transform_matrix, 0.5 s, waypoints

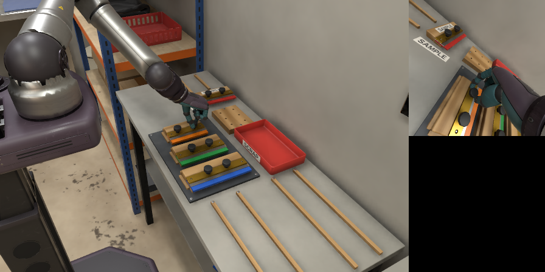R 467 102 904, 0 0 -100, 100 0 0, 3, tips 3 34 124, 28 57 125, 7 45 69, -10 42 62, -21 41 56. Base. Camera 76 -731 1552, 36 71 -61, 89 -46 0
matrix: 0.000 1.000 0.004 0.467 1.000 0.000 -0.002 0.102 -0.002 0.004 -1.000 0.904; gripper: 0.003; thumb: 0.003 0.034 0.124; index: 0.028 0.057 0.125; middle: 0.007 0.045 0.069; ring: -0.010 0.042 0.062; little: -0.021 0.041 0.056
base: 0.000 0.000 0.000

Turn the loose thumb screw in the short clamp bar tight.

matrix: 0.000 1.000 0.004 0.467 1.000 0.000 -0.002 0.102 -0.002 0.004 -1.000 0.903; gripper: 0.000; thumb: 0.017 0.041 0.121; index: 0.019 0.050 0.121; little: -0.021 0.041 0.055
